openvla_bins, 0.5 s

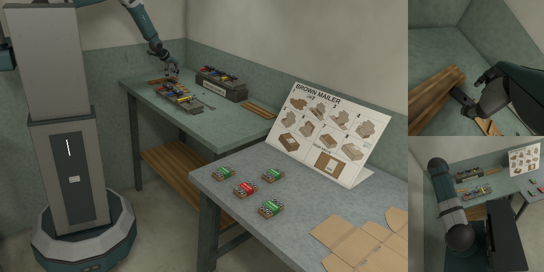R -189 -363 1903, 1 87 50, 72 -35 59, 34, tips 15 14 125, 15 81 126, 6 43 74. Base. Camera 1536, 4 -87 -50

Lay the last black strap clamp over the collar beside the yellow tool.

127 146 138 127 128 129 20 128 136 127 128 118 127 128 128 128 128 128 128
